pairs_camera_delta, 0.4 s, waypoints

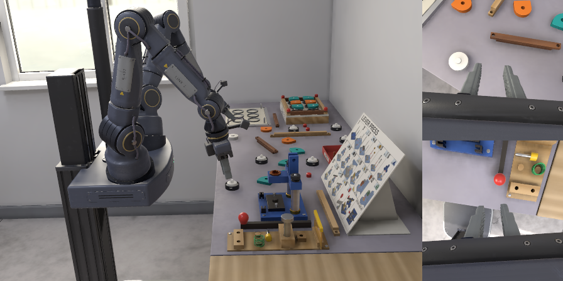R 49 100 1400, 22 89 40, 19 36 -91, 24. L 93 -109 2107, 62 58 53, 42 33 -85, 34. Base. Camera 772, -5 -94 -34

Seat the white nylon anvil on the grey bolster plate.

R: position x=-16 y=-10 z=-58 rotation rx=-2.3 ry=+8.6 rz=+14.1 | L: position x=-11 y=+51 z=+116 rotation rx=+3.5 ry=-13.3 rz=-16.3 | base forward=+0 left=+0 turn_left=+0.0
